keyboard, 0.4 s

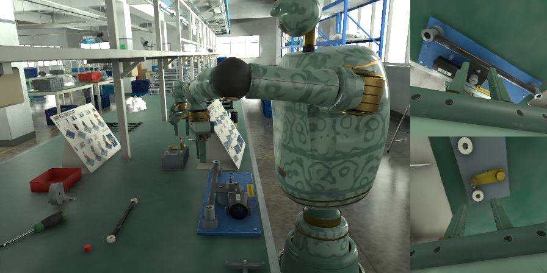R -129 372 1552, -1 100 -3, -100 -1 8, 43. L -25 319 993, 2 100 -1, -22 2 97, 35. Base. Camera 500, -1 25 97, 100 4 0

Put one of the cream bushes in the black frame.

R> d2 f45 w2 i1
